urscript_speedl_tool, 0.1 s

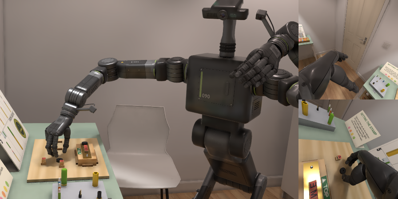R -313 488 1235, 0 100 0, -49 0 -87, 36, tips 15 21 125, 24 72 125, 6 72 125, -10 41 66, -22 39 59. L 243 109 907, -73 68 1, 10 10 99, 96, tips 15 12 123, 21 -106 124, 4 -106 125, -13 -107 122, -28 -104 102. Camera 1320, 1 21 98, 100 -7 0

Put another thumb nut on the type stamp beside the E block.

speedl(in_tool([0.001, -0.002, 0.068, 0.00, 0.00, 0.00]), a=5) # right
rq_move(160) # right
set_thumb([0.000, 0.000, 0.000]) # right
set_index([0.000, 0.000, 0.000]) # right
set_middle([0.000, 0.000, 0.000]) # right
set_ring([0.000, 0.000, 0.000]) # right
set_little([0.000, 0.000, 0.000]) # right
speedl(in_tool([0.000, 0.000, 0.000, 0.00, 0.00, 0.00]), a=5) # left
rq_move(0) # left
set_thumb([0.000, 0.000, 0.000]) # left
set_index([0.000, 0.000, 0.000]) # left
set_middle([0.000, 0.000, 0.000]) # left
set_ring([0.000, 0.000, 0.000]) # left
set_little([0.000, 0.000, 0.000]) # left
